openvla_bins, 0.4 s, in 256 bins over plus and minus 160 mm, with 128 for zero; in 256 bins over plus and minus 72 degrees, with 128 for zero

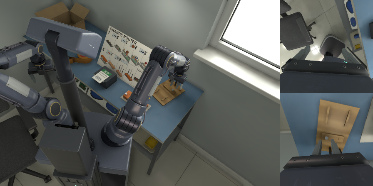R 233 -51 1382, -8 61 79, -82 -50 30, 30. L -532 -82 1159, -9 61 79, 95 -19 25, 110. Base. Camera 1119, 8 -61 -79

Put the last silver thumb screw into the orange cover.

127 129 130 128 128 128 70 128 128 128 128 128 128 255 128 128 128
